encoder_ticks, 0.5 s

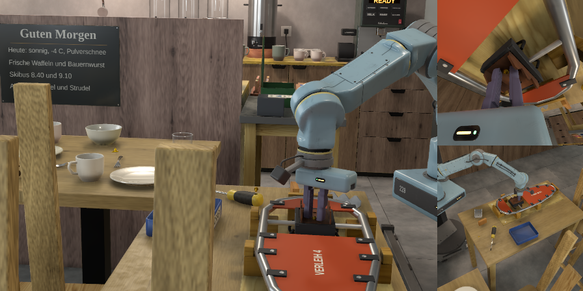R joints -44 59 -26 59 2 77 137, 622 364 75, 1 0 -100, 65 -76 0, 15. Torso joints 485. Base. Camera 1077 1417 445, -25 -95 -21, -97 25 2
1547,2721,1757,2724,2072,2928,3612,15,485,0,0,2048

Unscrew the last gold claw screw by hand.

1520,2728,1696,2735,2128,2938,3824,15,485,0,0,2048
